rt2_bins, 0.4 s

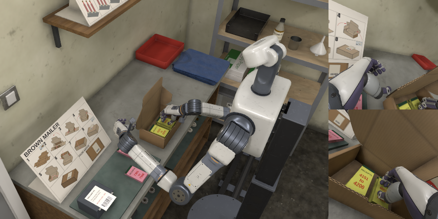R 480 -59 47, 22 1 -98, 98 1 22, 19, tips 15 31 124, 21 65 125, 4 65 125, -12 65 121, -27 68 110. L 600 136 140, 1 -86 -51, -100 -2 0, 48, tips 15 -15 124, 21 -78 125, 4 -79 125, -12 -79 121, -28 -81 110. Base. Camera -51 1076 1346, 31 -65 -69, -88 -48 5

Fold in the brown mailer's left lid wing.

0 128 128 128 128 128 128 153 128 128 127 128 128 128 128 128 128 128 128 128 128 128 128 94 97 129 125 129 127 111 128 130 128 128 126 128 128 126 128 128 125 128 128 127 128 128 128 128
